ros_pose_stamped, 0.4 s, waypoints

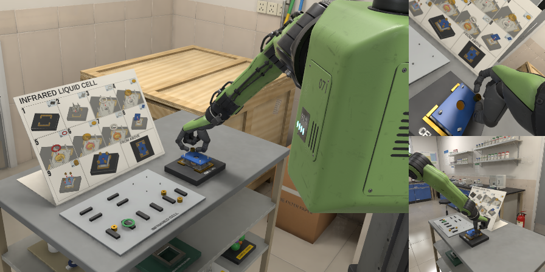R 199 -719 46, 0 0 -100, 84 -55 0, 7, tips 11 31 106, 26 62 108, 7 44 75, -10 40 66. Base. Camera 321 457 658, -12 -90 -42, -99 10 7
pose: {position: {x: 0.1993, y: -0.7194, z: 0.0457}, orientation: {x: -0.880, y: -0.475, z: -0.002, w: 0.001}}
gripper: {position: 0.0066}
thumb: {thumb_x: 0.0110, thumb_y: 0.0314, thumb_z: 0.1064}
index: {index_x: 0.0259, index_y: 0.0617, index_z: 0.1077}
middle: {middle_x: 0.0066, middle_y: 0.0443, middle_z: 0.0745}
ring: {ring_x: -0.0098, ring_y: 0.0404, ring_z: 0.0664}
base: {forward: 0.0000, left: 0.0000, turn_left: 0.000}

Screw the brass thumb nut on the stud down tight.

pose: {position: {x: 0.1994, y: -0.7194, z: 0.0454}, orientation: {x: -0.880, y: -0.475, z: -0.001, w: 0.001}}
gripper: {position: 0.0000}
thumb: {thumb_x: 0.0119, thumb_y: 0.0416, thumb_z: 0.1043}
index: {index_x: 0.0237, index_y: 0.0510, index_z: 0.1044}
ring: {ring_x: -0.0098, ring_y: 0.0404, ring_z: 0.0666}
